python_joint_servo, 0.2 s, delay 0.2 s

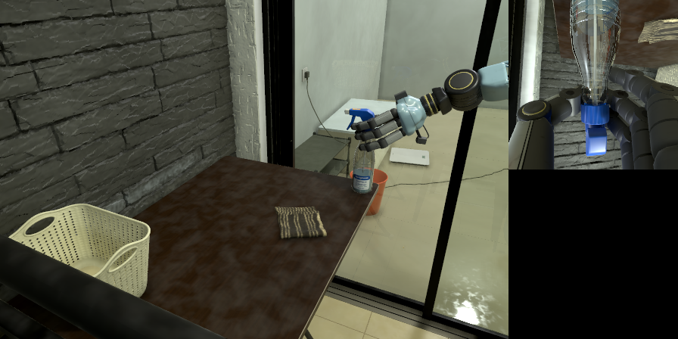R joints 79 87 70 81 -33 15 -146, 869 -466 916, 86 21 -47, -24 97 0, 7, tips 0 -16 174, 30 27 178, 0 14 177, -30 6 176. Torso joints 546. Camera 632 565 1299, 46 -78 -43, -87 -49 -5
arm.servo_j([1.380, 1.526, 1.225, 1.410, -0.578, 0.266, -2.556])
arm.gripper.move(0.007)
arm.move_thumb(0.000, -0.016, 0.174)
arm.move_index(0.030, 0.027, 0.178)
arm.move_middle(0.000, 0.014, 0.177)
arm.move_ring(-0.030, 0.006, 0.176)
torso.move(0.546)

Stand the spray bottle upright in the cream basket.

arm.servo_j([1.380, 1.525, 1.223, 1.411, -0.579, 0.264, -2.556])
arm.gripper.move(0.008)
arm.move_thumb(0.000, -0.016, 0.173)
arm.move_index(0.030, 0.029, 0.178)
arm.move_middle(0.000, 0.015, 0.177)
arm.move_ring(-0.030, 0.007, 0.176)
